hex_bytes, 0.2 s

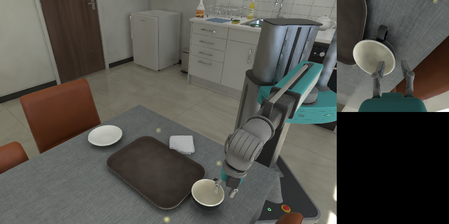R 182 581 466, -14 99 3, 97 14 -19, 36. Camera 655, 1 53 85, 100 -1 0

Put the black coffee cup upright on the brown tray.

8008238EE7F68008007D0
